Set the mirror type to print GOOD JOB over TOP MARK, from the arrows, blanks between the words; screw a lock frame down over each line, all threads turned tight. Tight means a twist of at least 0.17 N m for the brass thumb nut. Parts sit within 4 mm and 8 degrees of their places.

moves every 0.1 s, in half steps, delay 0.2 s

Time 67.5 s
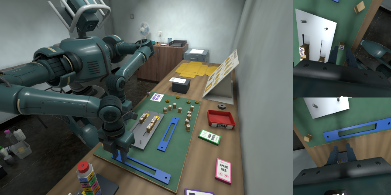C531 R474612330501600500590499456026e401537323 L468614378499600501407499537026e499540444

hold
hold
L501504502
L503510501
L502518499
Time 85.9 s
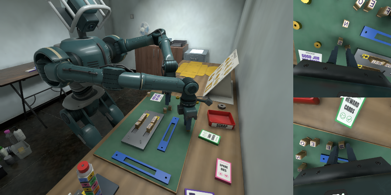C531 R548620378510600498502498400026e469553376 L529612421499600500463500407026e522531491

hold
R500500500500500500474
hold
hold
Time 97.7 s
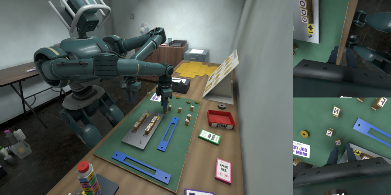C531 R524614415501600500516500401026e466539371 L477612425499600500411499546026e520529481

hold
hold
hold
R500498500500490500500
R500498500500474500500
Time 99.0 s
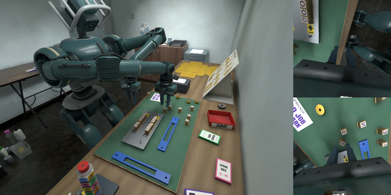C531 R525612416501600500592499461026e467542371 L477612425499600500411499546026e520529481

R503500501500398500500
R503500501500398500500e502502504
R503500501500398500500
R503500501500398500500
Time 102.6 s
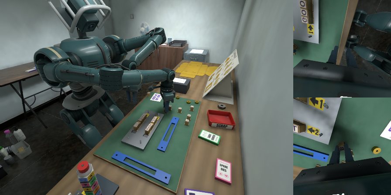C531 R527620416502600500485500599016e467550372 L477612426499600500411499546026e520529482

R497448499 L526500552
R493452495501508502500 L528500560
R486468487501520502500 L526500556e504492564
R473486472500542500500 L521500541
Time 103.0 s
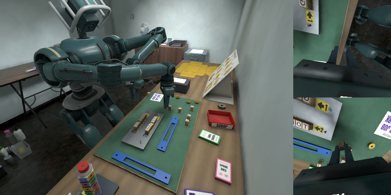C531 R526611416501600500487500599016e467545370 L482612436499600500411499546026e522529494

R460496456500562500500e474478448 L512500525
R446500443500578500500 L504500511
R436500435500590500500 L502500504
R434500431501596502500
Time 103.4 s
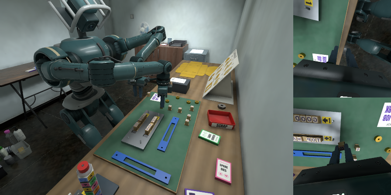C531 R518609407502600500531500595016e460541359 L486612442499600500411499546026e522528502

R435500433501596502500
R435500433501596502500
R434500431501596502500
R434500431498598501500e429482446
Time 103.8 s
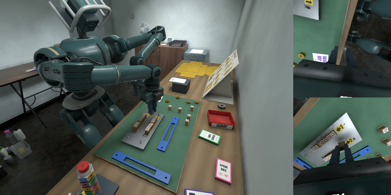C531 R503609392501600500586499550016e447538343 L486612442499600500411499546026e522528502

R434502434498596501500
R443500442501586502500
R451502449501574502500
R466502464498552501500
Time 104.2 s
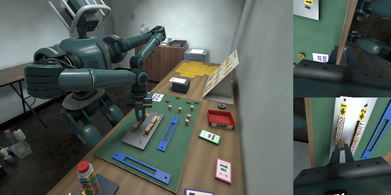C531 R489609378501600500598499482016e431536332 L486612442499600500411499546026e522528502

R479500479498530501500
R491500491500514500500
hold
hold
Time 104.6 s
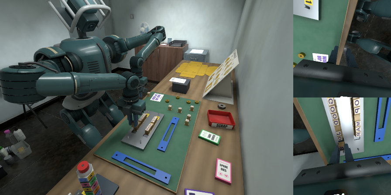C531 R483609372501600500590499456016e424536329 L486612442499600500411499546026e522528502

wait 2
R500506500499500498500
R500512500497500495500
R499522503496500493500
R499528503496500493500
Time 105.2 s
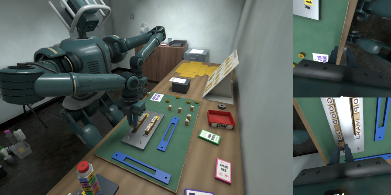C531 R483610372502600499590498456016e424536329 L486612442499600500411499546026e522528502

R501528502497500495500
R501522502
R499516503499498498500e506500503
R500512500
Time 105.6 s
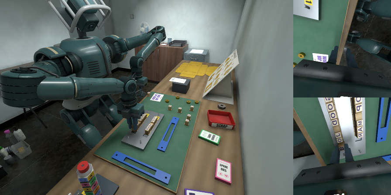C531 R483616373506600497589493456016e424539329 L486612442499600500411499546026e522528502

R500506500
R496504502
R495504503
R495504503
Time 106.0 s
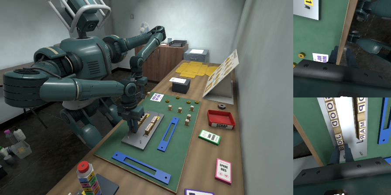C531 R483618373507600497590492457016e425538329 L486612442499600500411499546026e522528502

R498504501502502504500
R500504500504500507500
R500506500505500509500
R503504501505500509500
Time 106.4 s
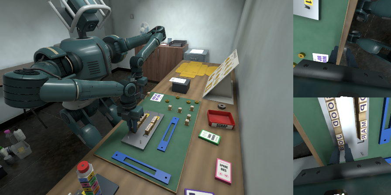C531 R483618373506600498589494456016e425539329 L486612442499600500411499546026e522528502

hold
hold
R500502500
hold
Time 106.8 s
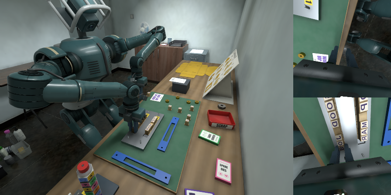C531 R483619373501600500590499456016e427540329 L486612442499600500411499546026e522528502

hold
R500500500500500500510 L500490500
R500498500 L500474500500500500508
R500490500 L500456500
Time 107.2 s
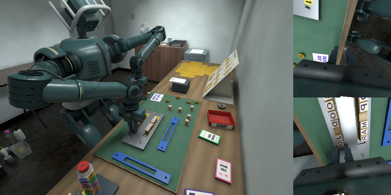C531 R483619373501600500590499456017e426540329 L486611442499600500411499546026e522528502

R502476499 L500444500
R502456499 L500452500
R500440500500500500508 L500468500
R500432500 L500484500
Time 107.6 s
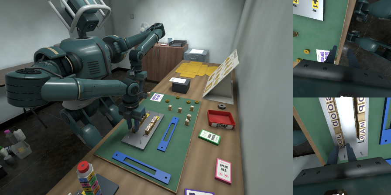C531 R483614373501600500590499456026e425537329 L486601442499600500411499546034e520523505

R500436500
R500452500
R500472500
R500486500e499488503
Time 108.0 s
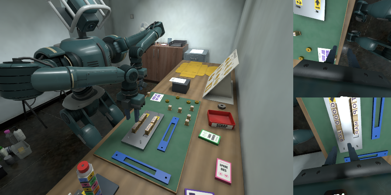C531 R483600373501600500590499456034e423532329 L486599442499600500411499546034e520522506

hold
hold
hold
hold
